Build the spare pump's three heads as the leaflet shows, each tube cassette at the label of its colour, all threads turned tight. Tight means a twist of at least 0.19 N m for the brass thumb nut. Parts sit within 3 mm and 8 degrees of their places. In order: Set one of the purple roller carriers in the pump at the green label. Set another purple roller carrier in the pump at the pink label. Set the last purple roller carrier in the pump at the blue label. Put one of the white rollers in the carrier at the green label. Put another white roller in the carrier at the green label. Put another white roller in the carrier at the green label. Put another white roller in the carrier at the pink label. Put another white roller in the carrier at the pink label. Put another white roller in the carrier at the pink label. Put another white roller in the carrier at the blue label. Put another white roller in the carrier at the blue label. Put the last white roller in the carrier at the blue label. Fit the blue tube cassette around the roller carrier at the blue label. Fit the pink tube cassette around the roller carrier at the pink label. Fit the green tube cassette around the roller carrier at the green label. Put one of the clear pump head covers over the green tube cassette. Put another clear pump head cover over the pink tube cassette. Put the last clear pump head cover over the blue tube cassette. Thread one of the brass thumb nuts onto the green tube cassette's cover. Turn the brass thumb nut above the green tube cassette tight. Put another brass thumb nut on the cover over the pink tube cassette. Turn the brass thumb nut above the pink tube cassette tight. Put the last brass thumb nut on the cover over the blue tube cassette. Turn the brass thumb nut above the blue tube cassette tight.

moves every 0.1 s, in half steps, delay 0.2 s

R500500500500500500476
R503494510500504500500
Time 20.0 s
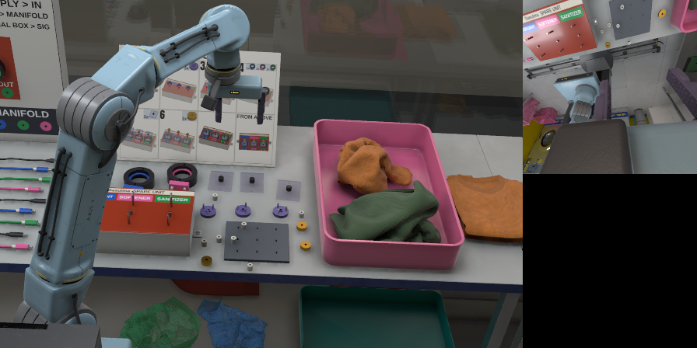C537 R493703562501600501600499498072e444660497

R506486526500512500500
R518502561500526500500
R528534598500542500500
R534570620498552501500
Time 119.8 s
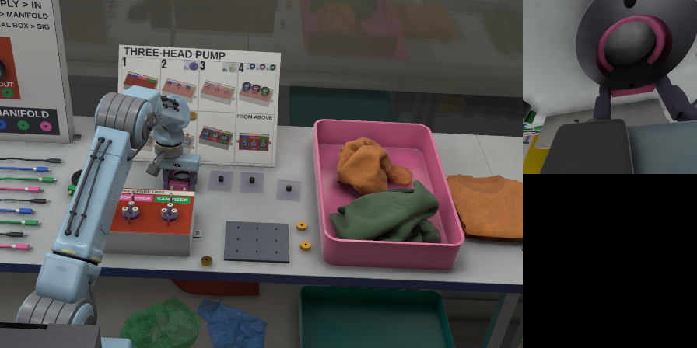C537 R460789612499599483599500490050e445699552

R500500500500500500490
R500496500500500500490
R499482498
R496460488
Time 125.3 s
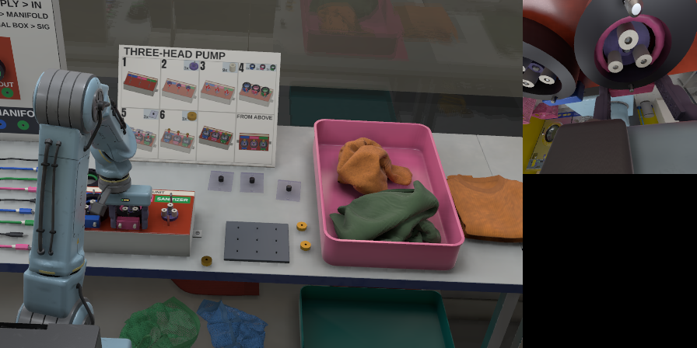C537 R437772556500599483600500500056e431662509

R481438525500504500500
R463422550500510500503
R443444577500516500500
R427474598500520500500
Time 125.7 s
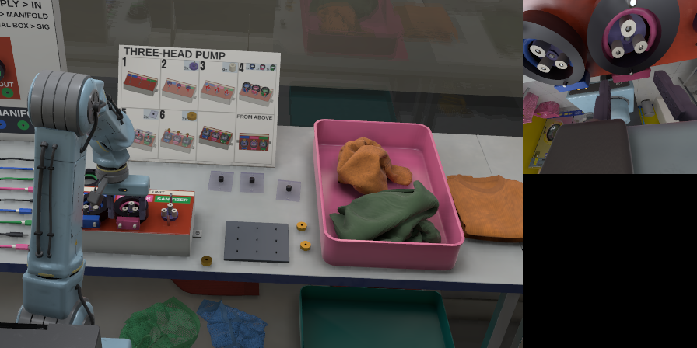C537 R434761560500599483600500497056e428660505

R421502605498520501500
R422516603500520500500
R421548605501522502500
R420578606501522502500
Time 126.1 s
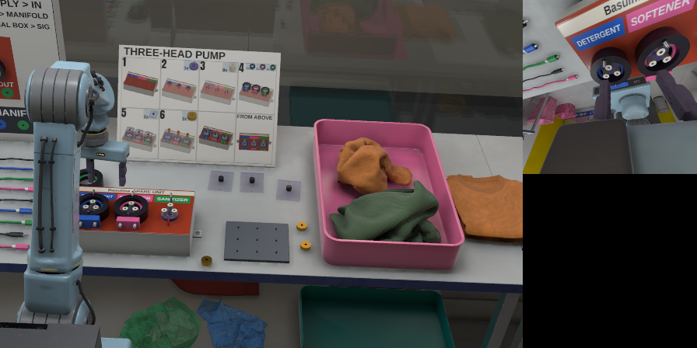C537 R418756580498599483599500483059e424667521

R430596596500518500500
R443596577502516499500
R466572547503510501500e488556556
R487542518
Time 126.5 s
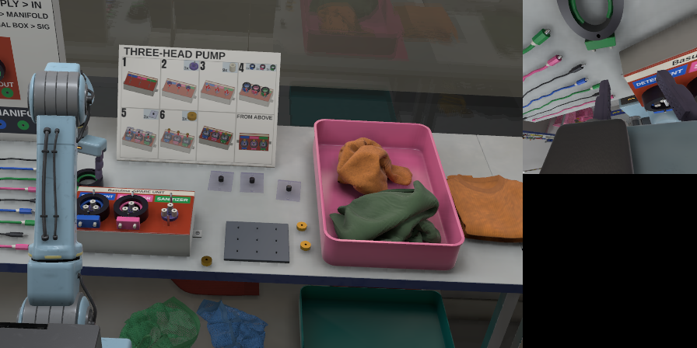C537 R402773602495598483595499469059e416684543

R499518503
hold
hold
hold
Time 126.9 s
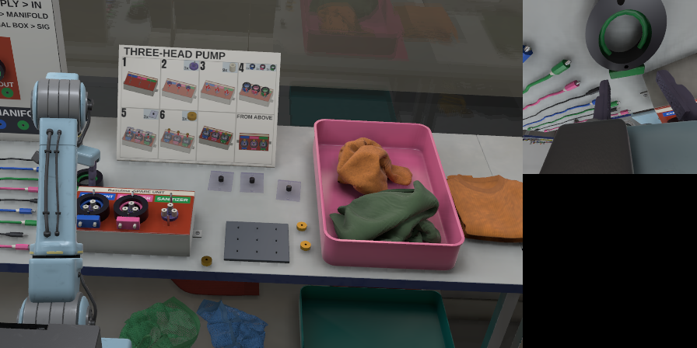C537 R399781606494599484594500466059e416688546

R500506500
R500512500
R499518498
R498522496
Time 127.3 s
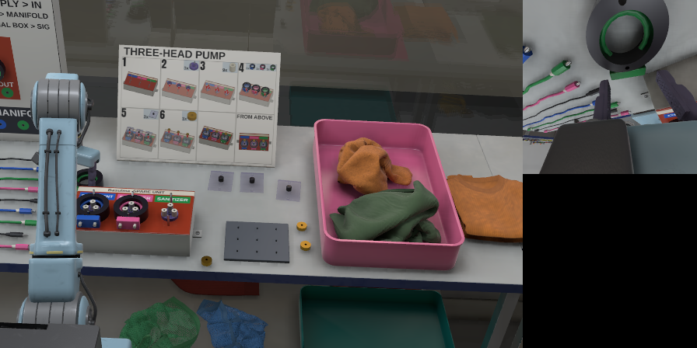C537 R399782606494599485594500466059e416689547

R498526496
R498526496
R498520496
R498512496
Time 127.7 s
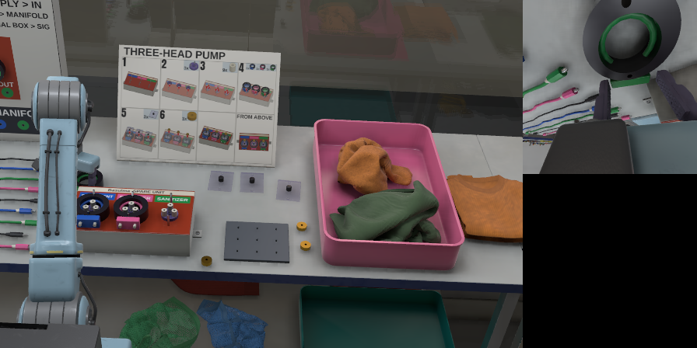C537 R399787606494599485594500466059e416691548

R499506498
hold
hold
R500500500500502500460
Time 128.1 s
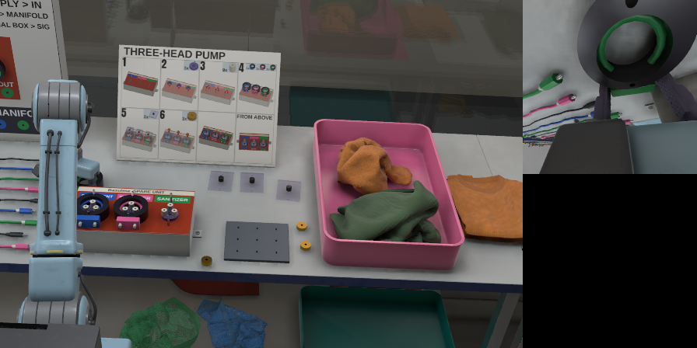C537 R398789605494599485594500466059e416691549

R500500500500502500460
R500500500500500500460
R500500500500500500460
R500500500500500500490
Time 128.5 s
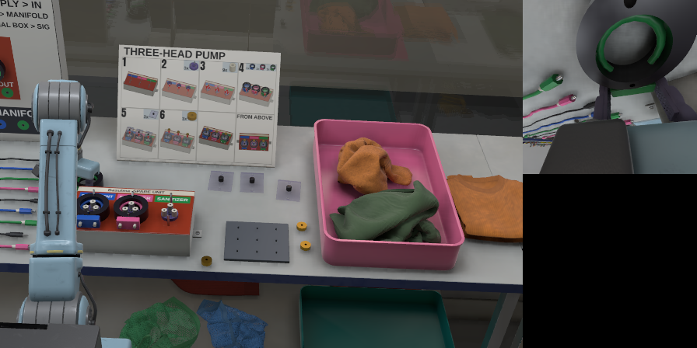C537 R398789605494599485594500465050e416691549

R500500500500500500490
R500498500500500500490
R500484500
R502462499
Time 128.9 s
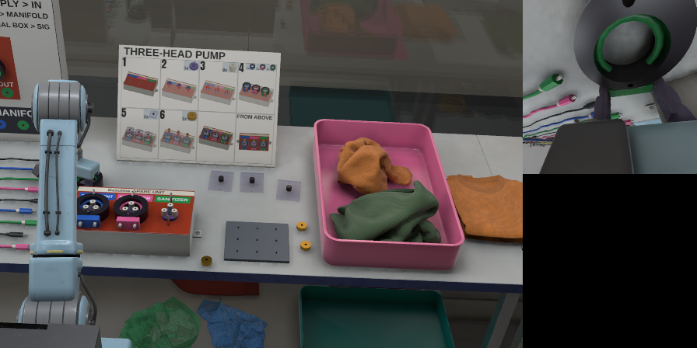C537 R398789605494599485594500465049e416691549

R510424493500498500500
R521392485500496500500
R552380460500492500500
R579396435498488501500
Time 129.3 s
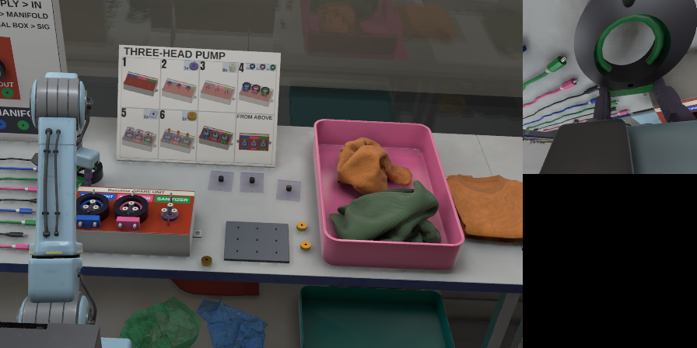C537 R401773603494599485594500467049e417683542

R597432421498484501500
R601468417499482498500
R601492417499482498500
R605498415499484498500
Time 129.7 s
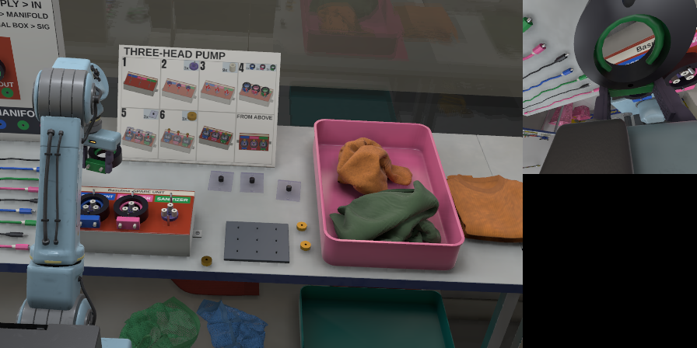C537 R420758587496599484597500477049e426669524

R602500419500484500500
R602500419500484500500
R601502417499484498500
R595504422499484498500
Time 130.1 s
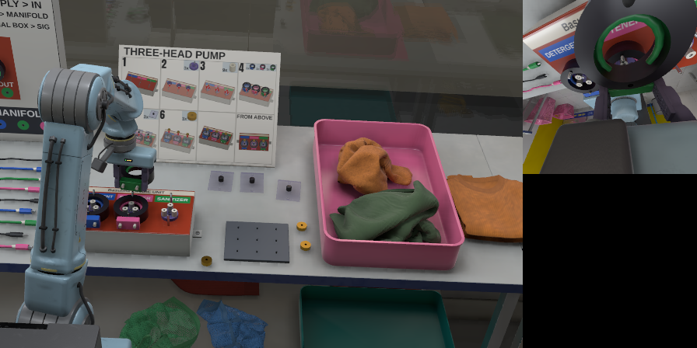C537 R443757569498599484599500489049e433662510

R567510446500488500500
R538514469500494500500
R516510487
hold
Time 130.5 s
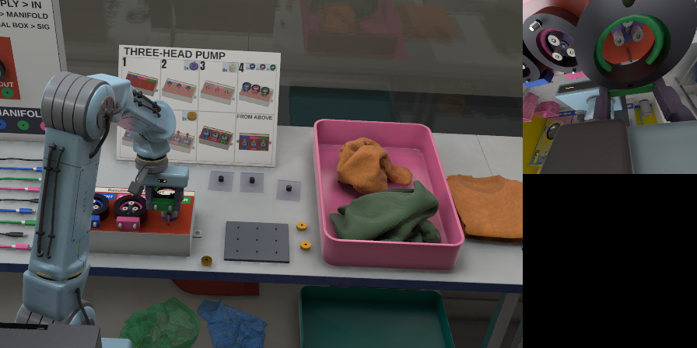C537 R458760556499599484600500498049e437660503

hold
hold
R500508500500498500500
R502514499500496500500
R502518499
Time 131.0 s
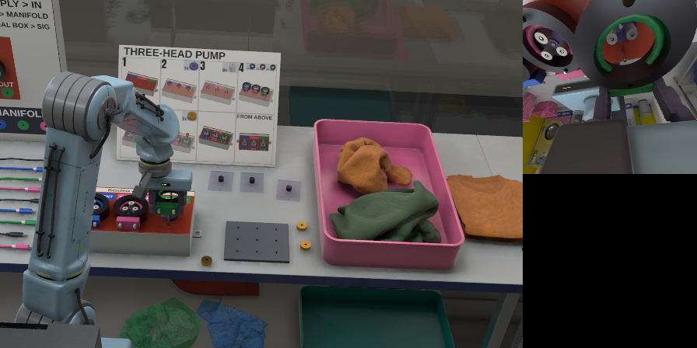C537 R459760556500599483600500498049e437660504

R500516500
R498510501
R498504501
R499502498
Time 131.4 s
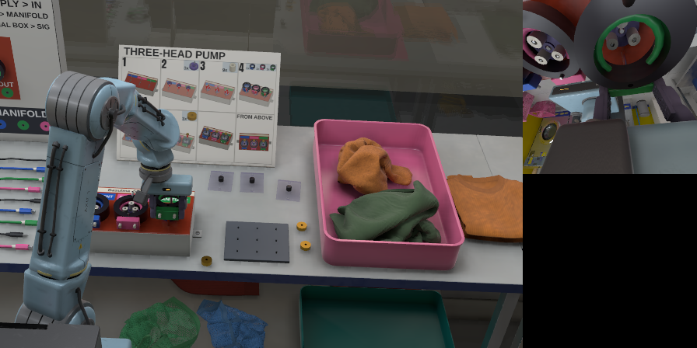C537 R459764556500599483600500500049e438661506

R502502499
hold
R501502502
hold
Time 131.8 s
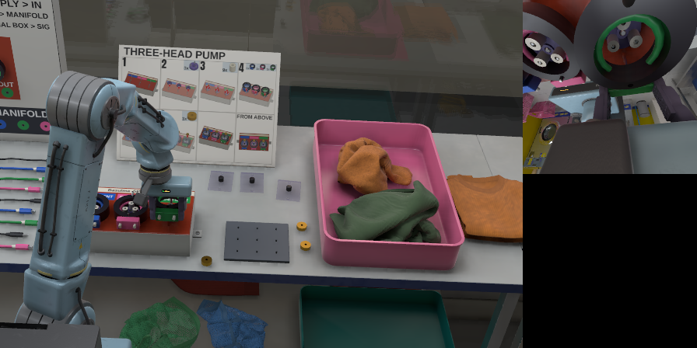C537 R459764556500599483600500500049e438661506

R500502500
hold
hold
hold
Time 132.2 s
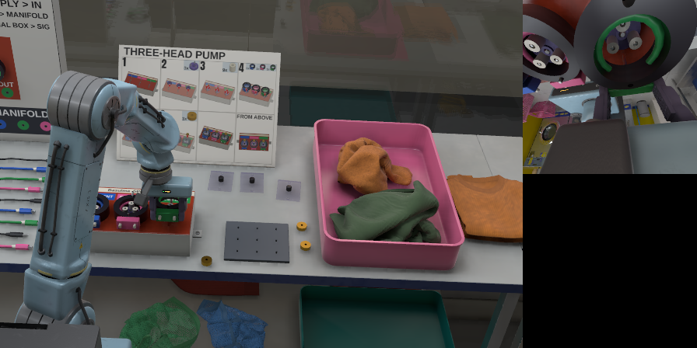C537 R459765556500599483600500500049e438662506

R500504500
R500510500
R500518500
R500520500
R500518500
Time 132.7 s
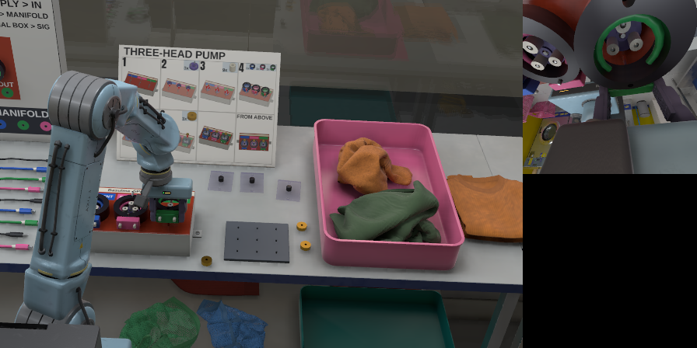C537 R459766556500599483600500500049e438662508

R500514500
hold
hold
hold
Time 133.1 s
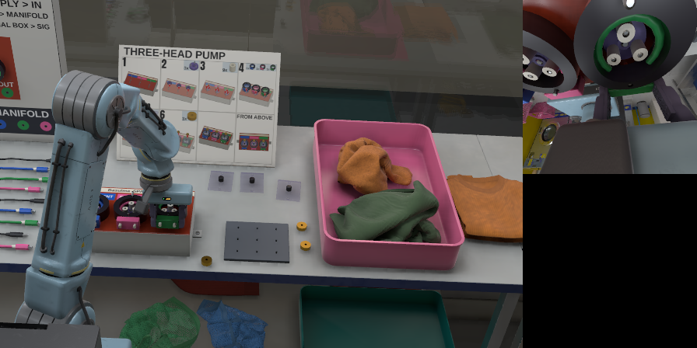C537 R459770556500599483600500500049e439663510

R500506500
R500512500
hold
R500502500500500500510
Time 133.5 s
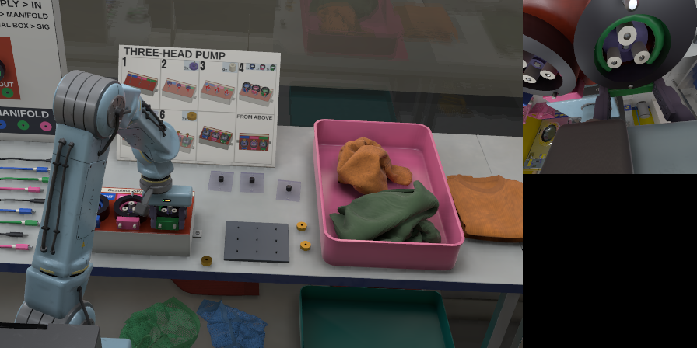C537 R459772556500599483600500500049e440663510

R500500500500500500507
R500500500
hold
hold
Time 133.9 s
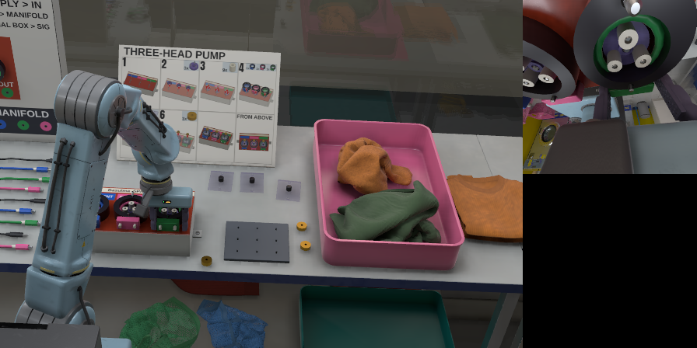C537 R459772556500599483600500500056e440664510

R498498501
R497494499
R497480499
R501462502
R506436512
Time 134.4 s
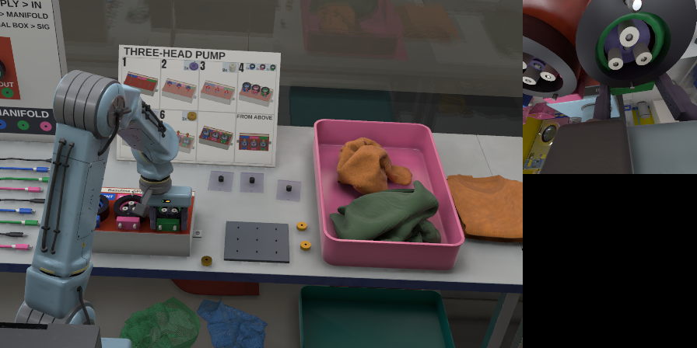C537 R459770555500599483600500500056e439663509

R513422529502500499465
R528444564504500500500
R546478600507500501500
R557498619507502501500
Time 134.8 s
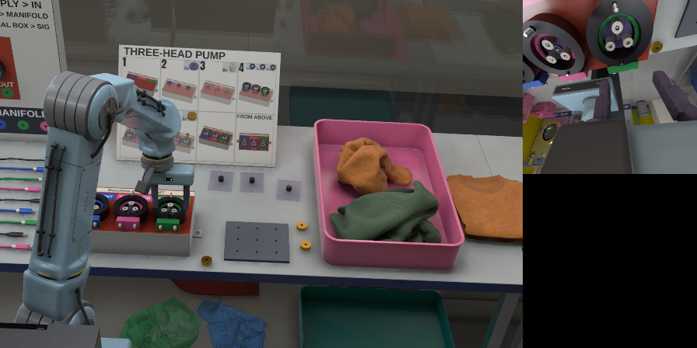C537 R462756563501599485600499500045e438662506

R559502625509502500500
R560512626511500499500
R561526628511500499500
R559558625512502501500
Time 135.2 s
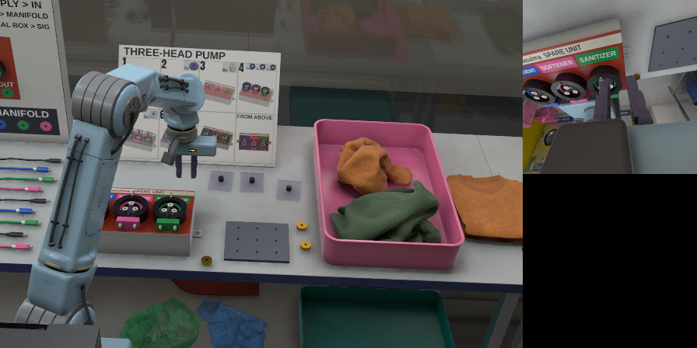C537 R474756589501600491600499499021e447673524

R558588623510502502500
R553604612509500500500
R543602593508500498500
R527578558506502499500
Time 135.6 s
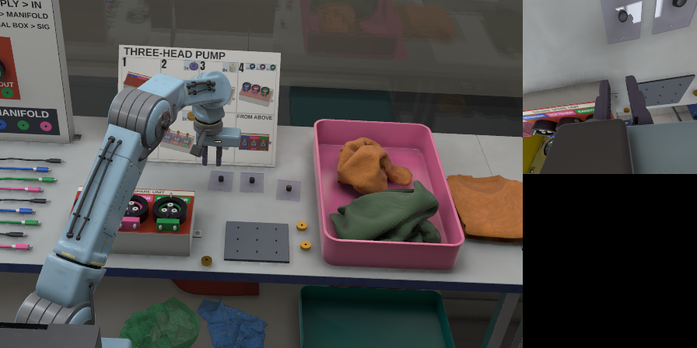C537 R487772615500600498600500499021e457696545

R511546526
R503518505
R501508502
R500502500
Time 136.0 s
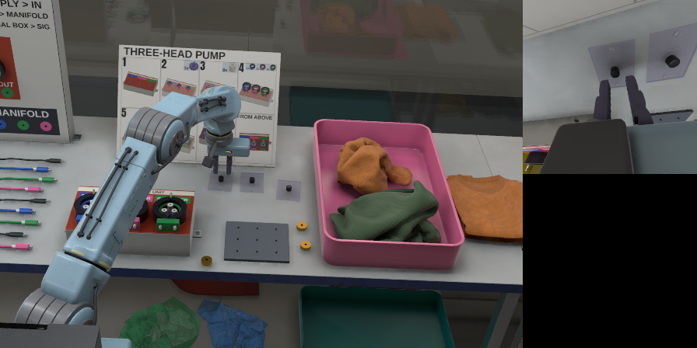C537 R491783623500600500600500498021e460707552

hold
hold
R500506500
R500512500
R500518500
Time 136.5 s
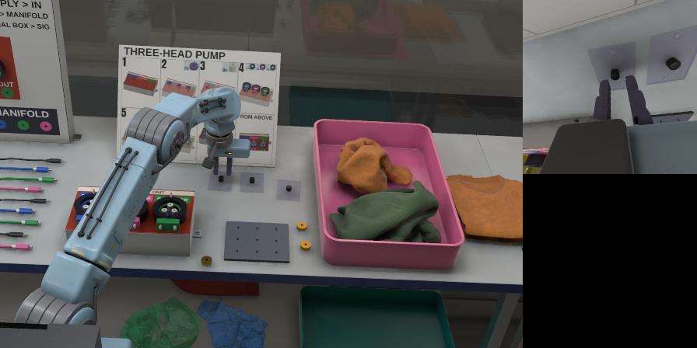C537 R491783623500600500600500498021e460708552

R500522500
R500520500
R500514500
hold
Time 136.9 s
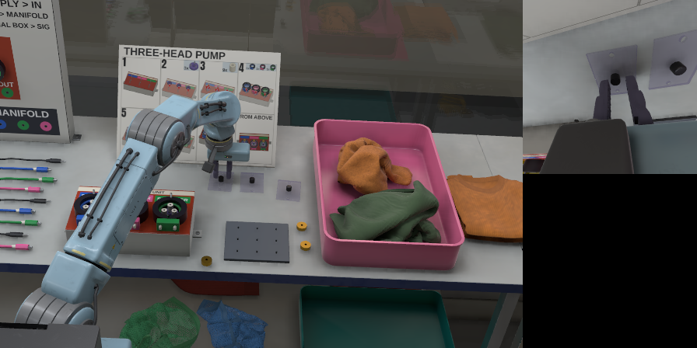C537 R491788623500600500600500498021e461709553

hold
hold
R500500500500500500479
hold
hold
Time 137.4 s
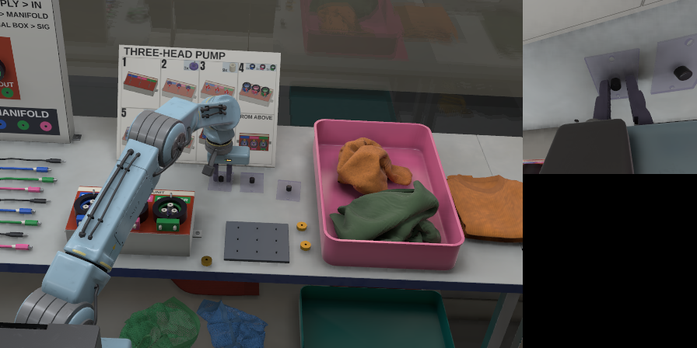C537 R491789623500600500600500498021e461710553

hold
hold
hold
R497492495
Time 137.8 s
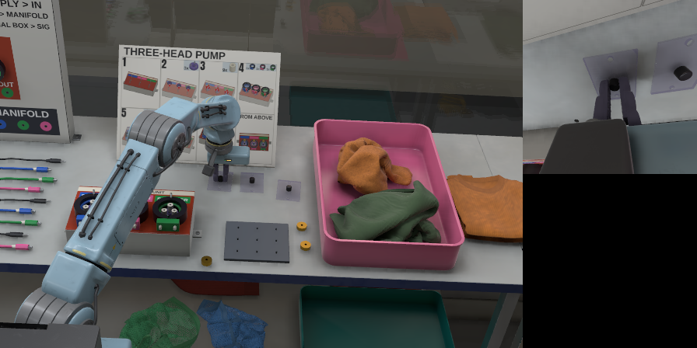C537 R491789623500600500600500498012e461710553

R493478486
R481450463500498500500
R468418433
R457394412500498500500
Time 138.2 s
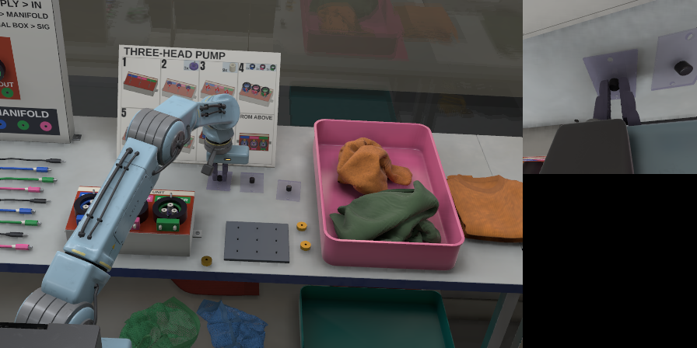C537 R489786621500600500600500498012e459703549

R451388399500496500500
R449394391
R446420386498496501500
R446458386
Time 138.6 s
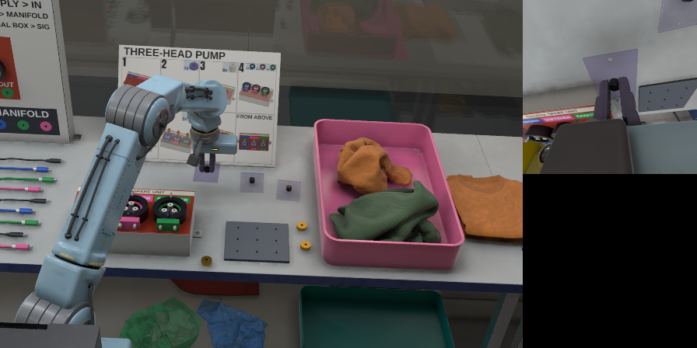C537 R480763601501600501600499500012e450677529

R445494389
R448516394498498501500
R463522423498496501500
R479518455
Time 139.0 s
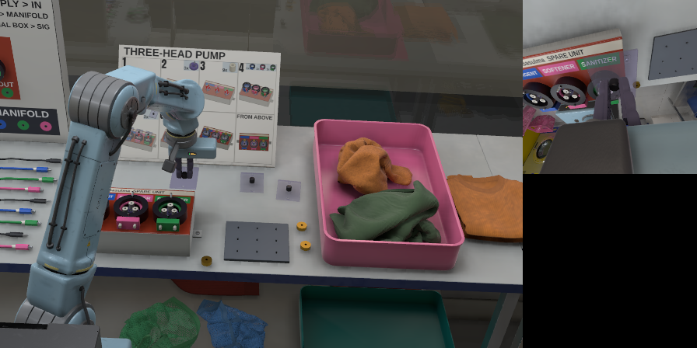C537 R468756576500600501600500502012e441663509

R490512480
hold
hold
R500500500
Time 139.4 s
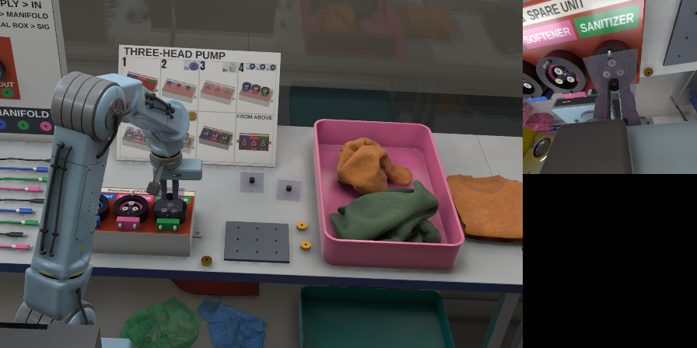C537 R464760568500600500600500503012e440662506

hold
R500504500
R500512500
R500518500
R500522500
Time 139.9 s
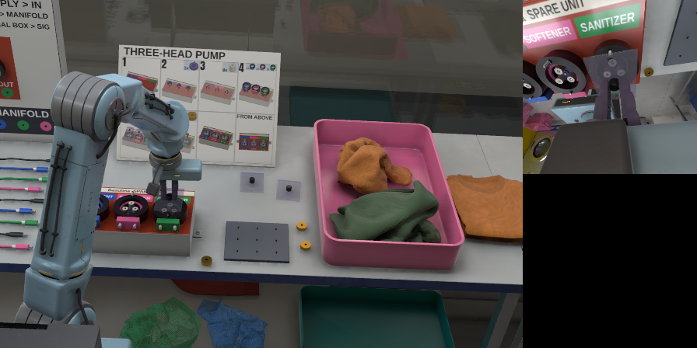C537 R464760568500600500600500503012e440662507

R500518500
R500514500
hold
R500502500
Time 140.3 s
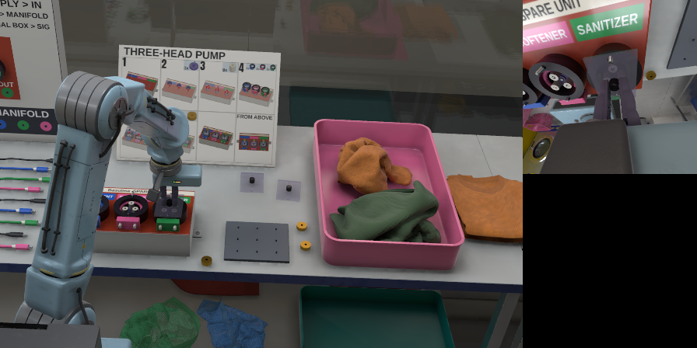C537 R464765568500600500600500503012e441663509

hold
hold
R500500500499500498510
R500500500499500498507
R500500500500500500500
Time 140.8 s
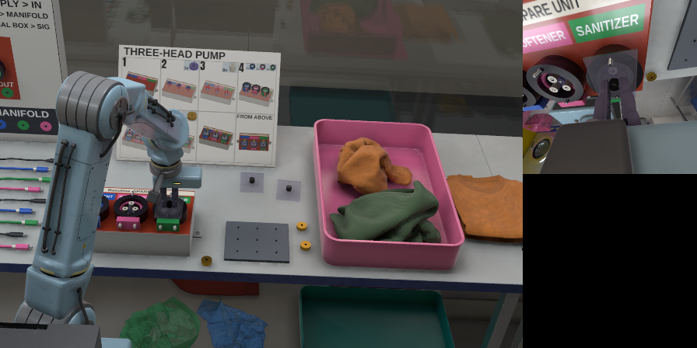C537 R464765568500600500600500503012e441663509

hold
hold
R498498501
R498488501
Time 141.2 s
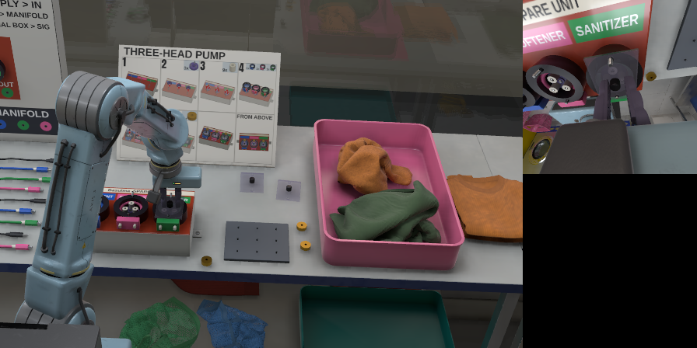C537 R464765568500600500600500503019e441663509

R500474500
R514472513
R533482539e524512521
R557494567500502500503
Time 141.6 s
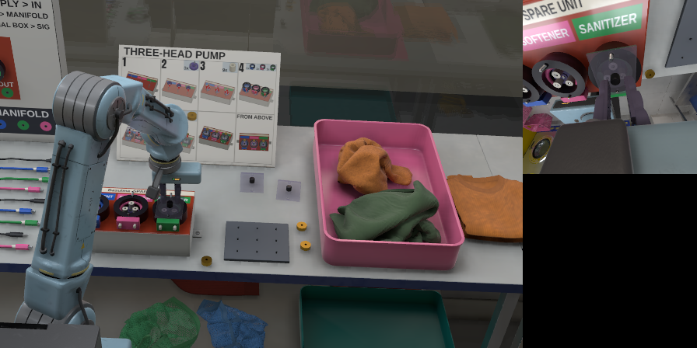C537 R464761569501600500600499503019e440662507

R577500589500504500503
R583504601
R587510604
R588532601502502499500
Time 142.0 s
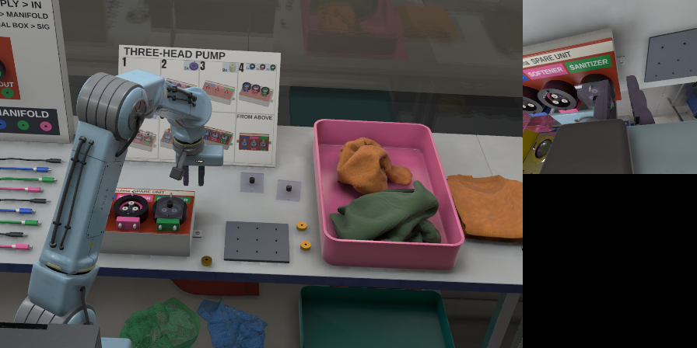C537 R480760587500600500600500502022e450671521

R583562597502504499500
R579578592
R568576580501502502500
R559566567502502499500
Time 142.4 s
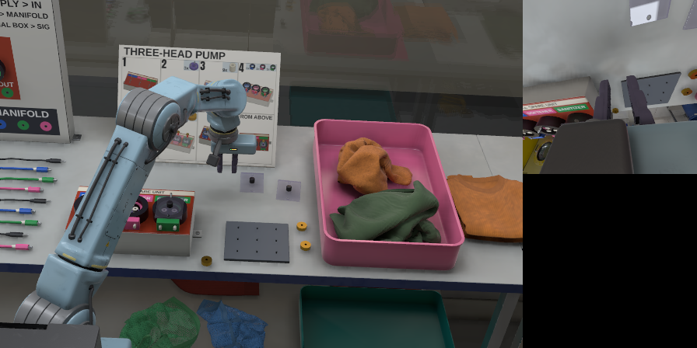C537 R498771608501600500600499500022e463693540

R551556559502502499500
R540538547
R528520533
R513508516
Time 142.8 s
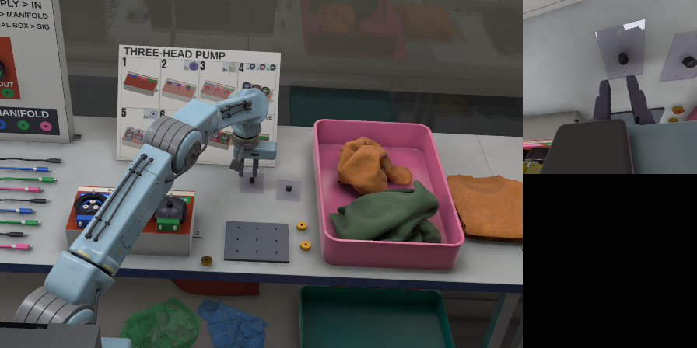C537 R509782621500600500600500499022e470715551

hold
R500500500
hold
R500502500
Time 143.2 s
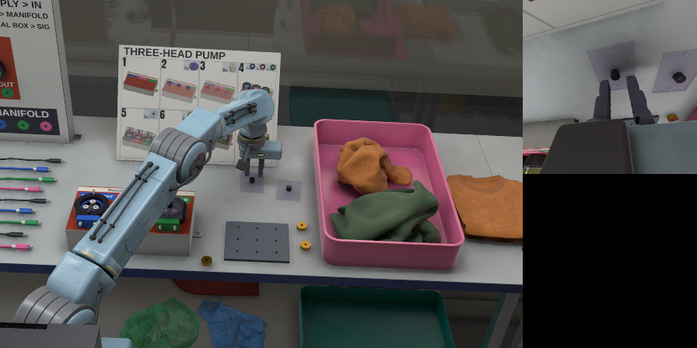C537 R511784623500600500600500499022e471720553

R500506500
R500512500
R500518500
R500520500
R500518500
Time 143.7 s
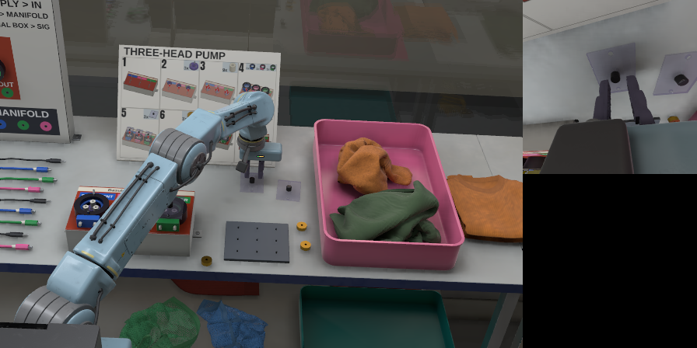C537 R511786623500600500600500499022e471721553

R500512500
R500506500
hold
hold
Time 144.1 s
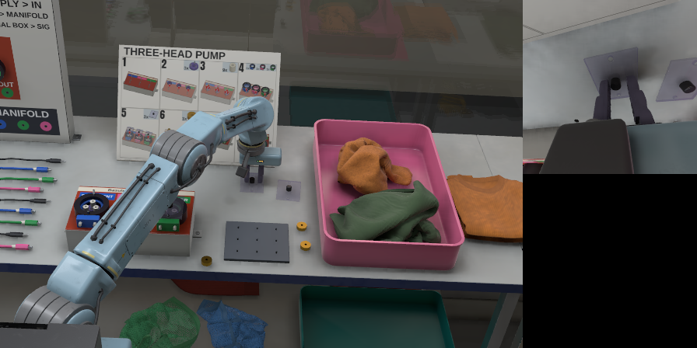C537 R511789623500600501600500499022e471722553

R500500500500502500478
hold
hold
hold
hold
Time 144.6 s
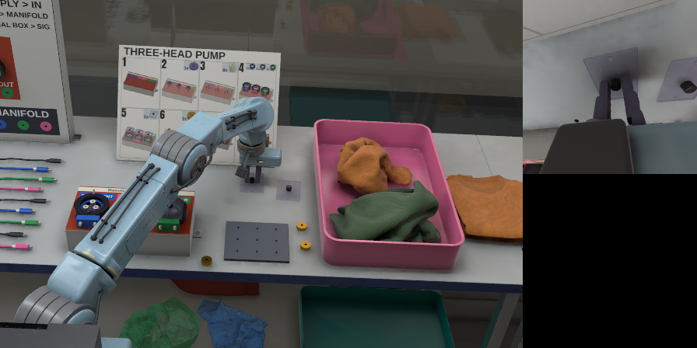C537 R511789623500600501600500498013e471722553

hold
hold
R495490494
R486474489
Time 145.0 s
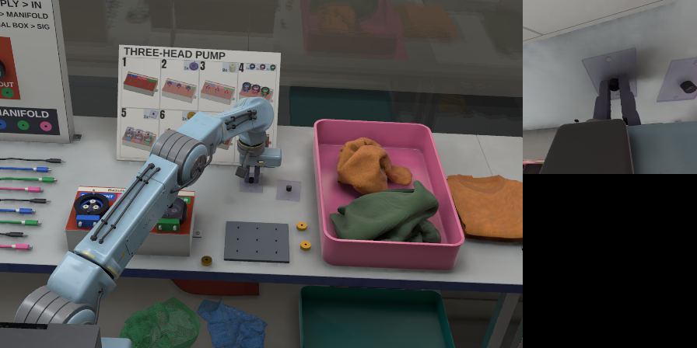C537 R511789623500600501600500498012e471722553

R467448474
R448426459
R435410448
R421402437
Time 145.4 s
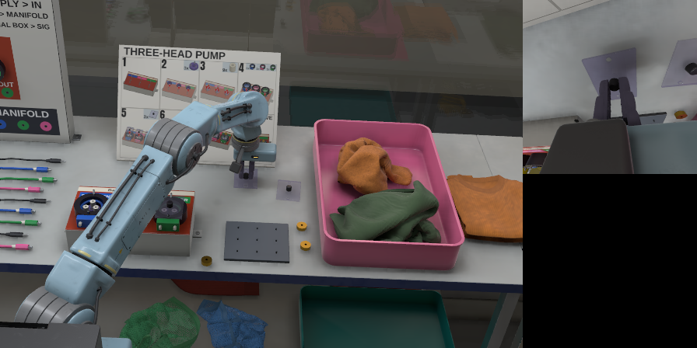C537 R504779617500600501600500498012e467706548

R409398427
R401422420
R398458419498498501500
R401484420
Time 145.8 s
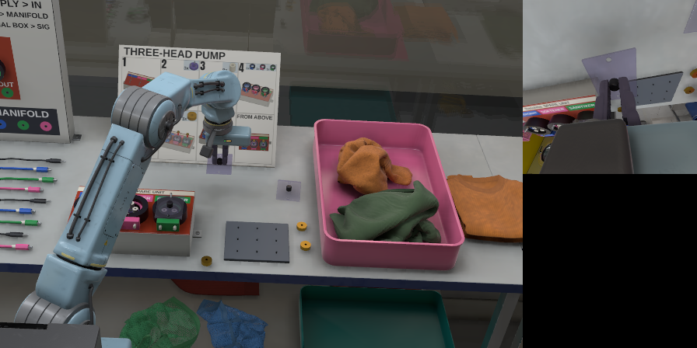C537 R485759602501600501600499498012e454680532

R401494420
R399500421
R398502419
R401502420
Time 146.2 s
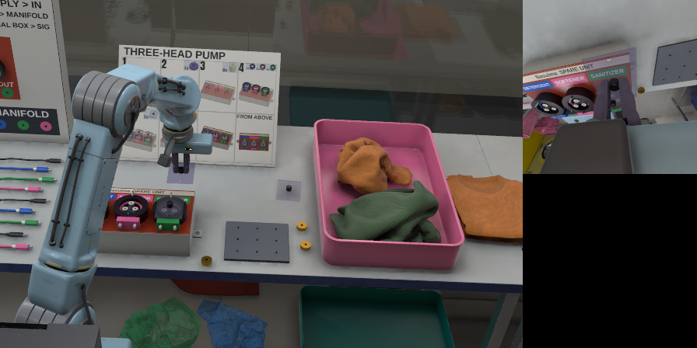C537 R463757585500600501600500499012e441667517

R409506427
R432510447
R462512470
R485510488
